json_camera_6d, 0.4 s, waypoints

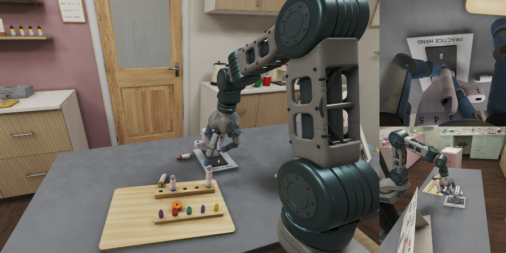R 112 76 736, -5 82 56, -84 -34 43, 12, tips 0 -16 154, 98 0 156, 0 15 154, -97 0 156. Base. Camera 1322, 0 -91 -41
{"arm": {"position": [0.112, 0.076, 0.736], "rotation": [-0.543, 0.451, -0.708, -0.838, -0.341, 0.426], "gripper": 0.012, "thumb": [0.000, -0.016, 0.154], "index": [0.098, 0.000, 0.156], "middle": [0.000, 0.015, 0.154], "ring": [-0.097, 0.000, 0.156]}, "base": [0.000, 0.000, 0.000]}

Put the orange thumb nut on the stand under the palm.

{"arm": {"position": [0.113, 0.106, 0.751], "rotation": [-0.534, 0.470, -0.703, -0.845, -0.330, 0.421], "gripper": 0.000, "thumb": [0.000, -0.011, 0.151], "index": [0.097, 0.000, 0.156], "middle": [0.000, 0.008, 0.150], "ring": [-0.098, 0.000, 0.156]}, "base": [0.000, 0.000, 0.000]}
